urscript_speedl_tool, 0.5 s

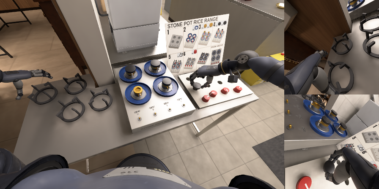R 308 471 402, 0 100 0, -85 0 53, 37, tips 15 20 124, 24 72 126, 6 72 125, -9 41 58, -21 40 52. L -550 456 363, 1 100 0, -53 1 -85, 96, tips 15 35 107, 21 -129 108, 4 -129 109, -12 -130 106, -31 -124 84. Base. Camera 525, 0 82 58, 100 0 0

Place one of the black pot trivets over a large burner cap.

speedl(in_tool([0.099, 0.100, -0.136, 0.00, 0.00, 0.00]), a=5) # right
rq_move(197) # right
set_thumb([0.000, 0.000, 0.000]) # right
set_index([0.000, 0.000, 0.000]) # right
set_middle([0.000, 0.000, 0.000]) # right
set_ring([-0.002, 0.001, -0.001]) # right
set_little([-0.001, 0.002, -0.001]) # right
speedl(in_tool([0.000, 0.000, 0.000, 0.00, 0.00, 0.00]), a=5) # left
rq_move(0) # left
set_thumb([0.000, 0.000, 0.000]) # left
set_index([0.000, 0.000, 0.000]) # left
set_middle([0.000, 0.000, 0.000]) # left
set_ring([0.000, 0.000, 0.000]) # left
set_little([0.000, 0.000, 0.000]) # left
set_base([0.000, 0.000, 0.000])
